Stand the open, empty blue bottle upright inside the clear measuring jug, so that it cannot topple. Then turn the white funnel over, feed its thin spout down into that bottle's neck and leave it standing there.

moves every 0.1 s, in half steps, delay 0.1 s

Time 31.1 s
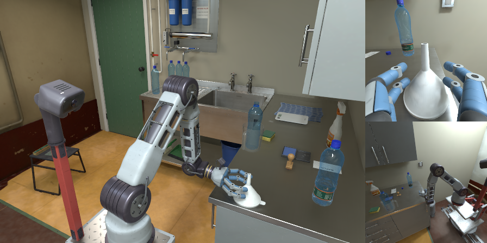C522 R569666474589514457457500410075t518454647i518545647m482545647r482455647e501564484

Rt500501500i500498500m500498500r500502500
Rt500505500i500495500m500495500r500505500
hold
Rt500505500i500495500m500495500r500505500
Rt500505500i500495500m500495500r500505500
Rt500505500i500495500m500495500r500505500
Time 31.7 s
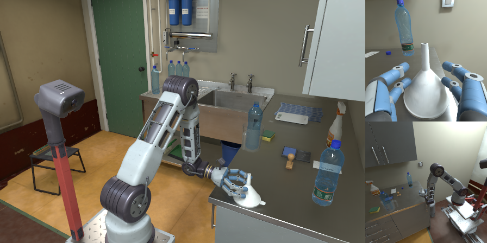C522 R569666474589514457457500410066t518459647i518541647m482541647r482459647e501564485

Rt500505500i500495500m500495500r500505500
Rt500505500i500495500m500501500r500500499
Rt500505500i500495500m500501500r500499500
Rt500505500i500495500
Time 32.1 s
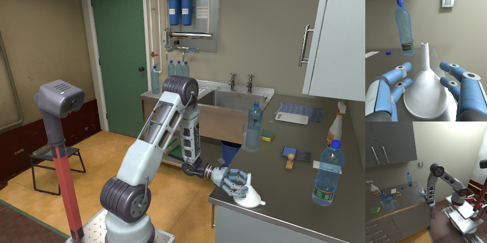C522 R569666474589514457457500410054t518465647i518535647m482538647r482462647e501564485

Rt500505500i500495500
Rt500505500i500495500
Rt500505500i500495500
Rt500506500i500495500
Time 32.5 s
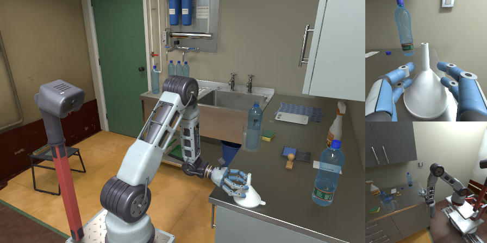C522 R569666474589514457457500410043t518471647i518530647m482539647r482460647e501564485

Rt500505500i500495500
Rt500506500i500495500
Rt500506500i500495500
Rt500505500i500495500
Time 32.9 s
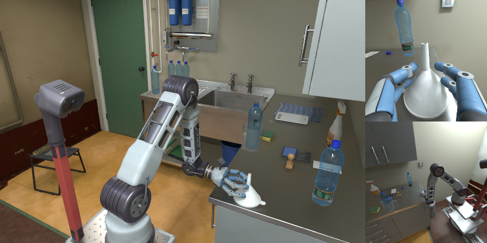C522 R569666474589514457457500410030t518478647i518524647m482539647r482460647e501564485

Rt500505500i500495500
Rt500505500i500495500
Rt500505500i500495500
Rt500501500i500495500
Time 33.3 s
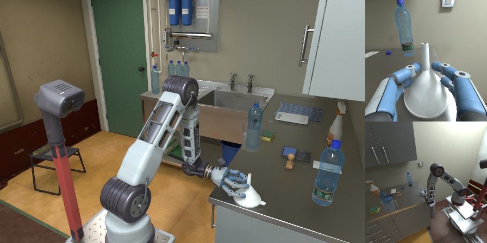C522 R569666474589514457457500410018t518484647i518518647m482540647r482460647e501564485

Rt500502500i500499500r500501500
Rt500506497i500493497m500492499r500508499
Rt500511496i500488495m500486498r500514498
Rt500513494i500483493m500482497r500518497
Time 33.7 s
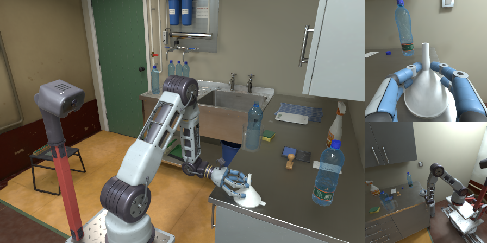C522 R569666474589514457457500410013t518486647i518515646m482538646r482464646e501564485

Rr500515497
hold
hold
R500490500
R500476500498500501500
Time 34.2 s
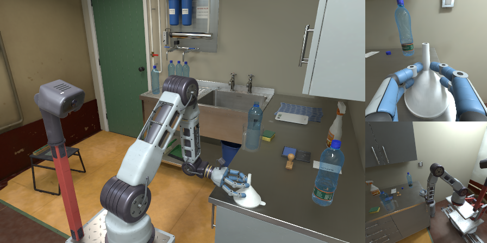C522 R569666474589514457457500410012t518487646i518515646m482537646r482465646e501564484

R501452504490494503500t500508497i500489496m500490499r500507499
R503432510477486508500
R508412521458476513500r500508499
R512402536440468516500
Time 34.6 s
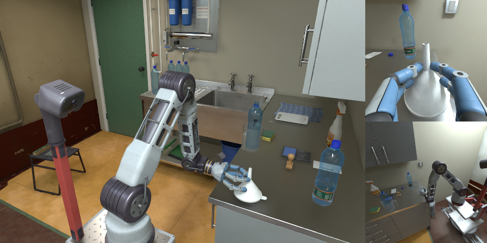C522 R569658475591513460461492408013t518487646i518515646m482537646r482465646e497558479

R518404553425462515500i500488495m500489498r500509499
R522416569419458513500t500510496i500486494m500487498r500511498
R527434580413458508500t500511496i500484494m500486498r500513498
R528446582412458504500t500511495i500484493m500485497r500514497
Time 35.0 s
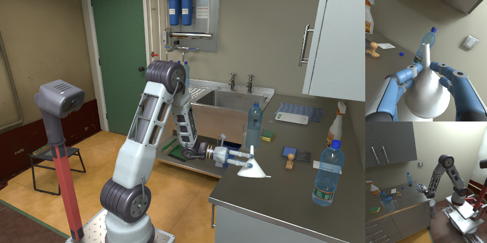C522 R573639486597509479487446417012t518487646i518515646m482536646r482465646e489547467

R530458583411460499500
R529460581414460494500
R530466583412462488500
R528464582412462482500
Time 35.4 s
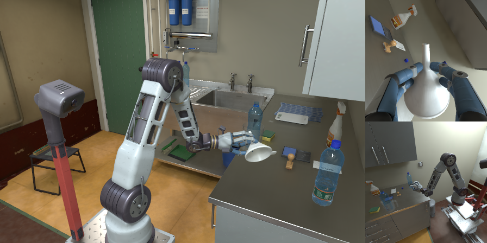C522 R579629504600503503504407463012t518487646i518515646m482536646r482465646e487545463

R528468584413462475500
R529464581416464470500
R532466585417466466500
R533464586419468459500
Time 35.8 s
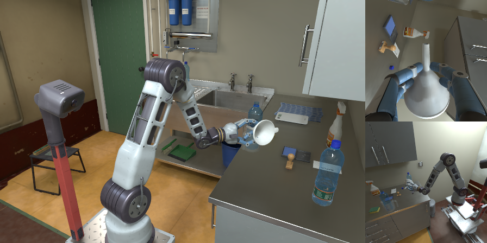C522 R584622521596497529490403523012t518487646i518515646m482536646r482465646e490545461

R533462588422468454500
R534462592423468450500
R537460596428470446500
R538460600435474442500
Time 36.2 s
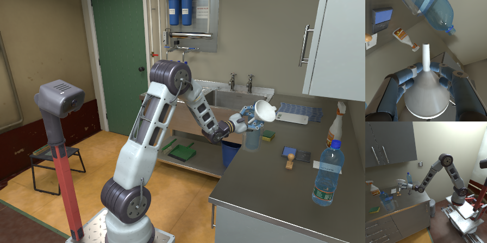C522 R591613540585492553454437563012t518487646i518515646m482536646r482465646e495547462

R535460596447478446500
R532464589457480453500
R526470570469486467500
R521480550480492478500
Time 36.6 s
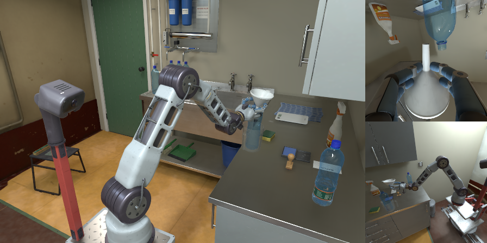C522 R597605560570487570429487569012t518487646i518515646m482536646r482465646e501552466

R511488528491496490500
R506498515t501507498i500489496m500491499r500508499
hold
R501500502
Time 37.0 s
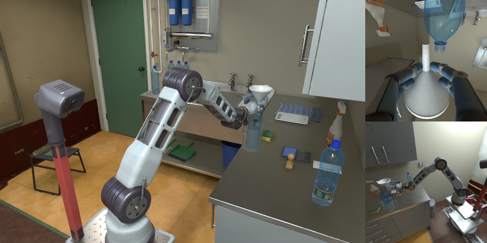C522 R600602568566487574426500567012t518487646i518515646m482536646r482465646e504554468

Rt500508497
hold
R500498500
R501492504
R501484510
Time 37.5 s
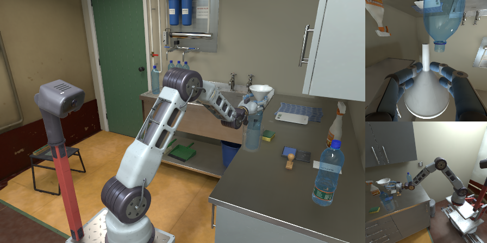C522 R600602568566487574426500567013t518486647i518515646m482536646r482465646e504554468

R503472520501500498500
R504460532503500497500
R506462546
R506470554501500498500
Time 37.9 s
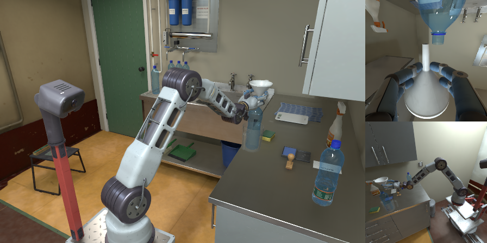C522 R601596573566485573426500567013t518486647i518515646m482536646r482465646e503554469

R505486552
R505496542
R503500526
R501502512
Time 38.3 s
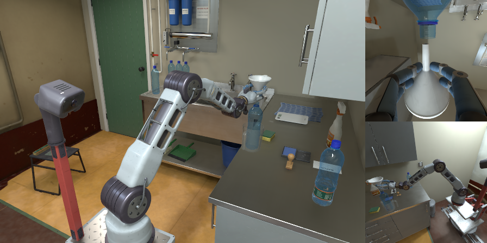C522 R602593583566484573426500567013t518486647i518515646m482536646r482465646e504558474

hold
R500500500
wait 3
R499502498
R497504497
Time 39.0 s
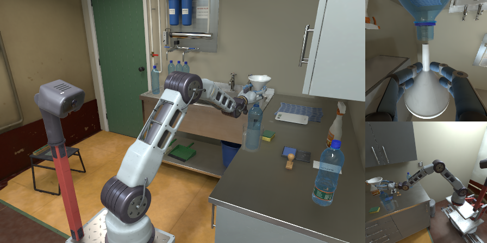C522 R602593584566484573426500567013t518486647i518515646m482536646r482465646e504559475

R498506499
R500506500
R500510500
R500512500
